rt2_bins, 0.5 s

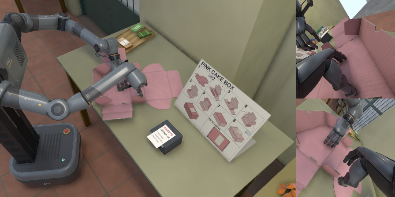R 708 -84 108, 21 1 -98, -2 100 1, 50, tips 17 13 123, 26 79 125, 6 80 125, -16 80 121. L 583 78 17, 4 -2 -100, -27 96 -3, 96, tips 17 9 122, 29 -102 124, 6 -103 125, -18 -103 121. Base. Camera 655 -960 1107, 7 63 -77, 99 -10 0

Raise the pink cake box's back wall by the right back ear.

0 131 119 98 128 129 128 173 128 135 128 127 118 128 128 120 128 129 120 128 128 127 128 128 128 128 41 128 128 128 128 128 128 128 128 128 128 128 128 128 128 128
